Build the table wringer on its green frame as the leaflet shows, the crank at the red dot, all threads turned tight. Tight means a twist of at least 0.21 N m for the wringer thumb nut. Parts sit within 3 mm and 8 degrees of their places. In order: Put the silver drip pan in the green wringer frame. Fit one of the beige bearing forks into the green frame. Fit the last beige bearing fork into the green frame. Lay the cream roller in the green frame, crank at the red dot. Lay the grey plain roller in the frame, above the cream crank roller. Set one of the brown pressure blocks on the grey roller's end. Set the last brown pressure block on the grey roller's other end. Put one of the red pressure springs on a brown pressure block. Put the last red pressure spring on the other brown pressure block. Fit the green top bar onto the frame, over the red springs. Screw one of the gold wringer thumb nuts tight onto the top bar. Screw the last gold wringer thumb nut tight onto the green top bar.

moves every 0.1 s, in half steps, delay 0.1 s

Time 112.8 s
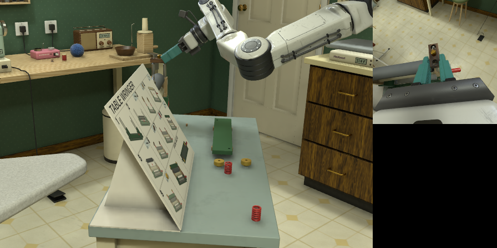C519 R482579647420559507508500600023e548560563

R500516500
hold
hold
hold
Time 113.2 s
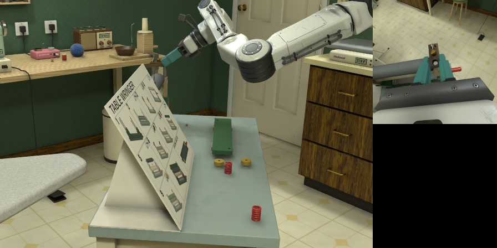C519 R482581647420559507508500600023e549562563

R500512500
R500524500
R500534500e513524501
R500536500
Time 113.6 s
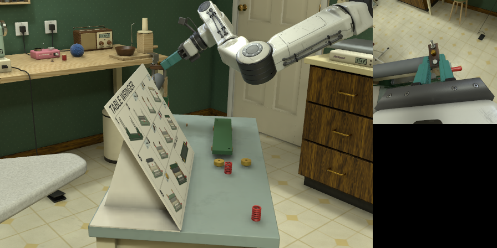C519 R482585647420559507508500600023e549563563

R500532500
R501524498500498500512
hold
R500504500
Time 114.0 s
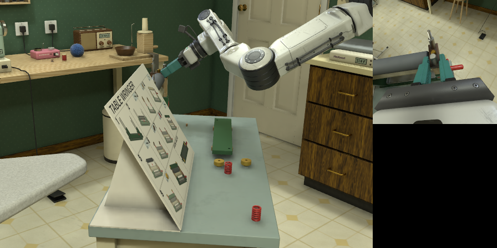C519 R482591647420559506508500600023e552567563

hold
hold
hold
R499500497500500500500
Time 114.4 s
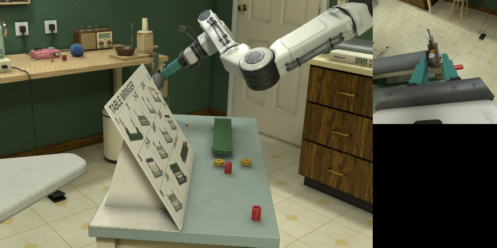C519 R482591647420559506508500600035e552567564

hold
R500500500
hold
hold
R513490499
